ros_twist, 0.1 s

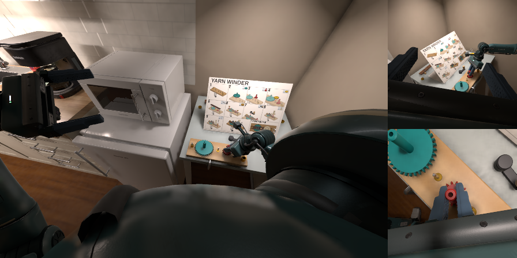R 333 -348 875, 49 15 -86, 30 -95 1, 14. L 413 51 1260, -2 -100 -7, -92 4 -38, 110. Base. Head -28 49. Camera 99 -36 1421, 59 -31 -75, -46 -89 0

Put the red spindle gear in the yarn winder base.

right_twist: {linear: {x: 0.000, y: 0.000, z: 0.000}, angular: {x: 0.00, y: 0.00, z: 0.00}}
right_gripper: {position: 0.038}
left_twist: {linear: {x: 0.000, y: 0.000, z: 0.000}, angular: {x: 0.00, y: 0.00, z: 0.00}}
left_gripper: {position: 0.110}
cmd_vel: {linear: {x: 0.000, y: 0.000}, angular: {z: 0.00}}
head: {pan: 0.00, tilt: 0.00}
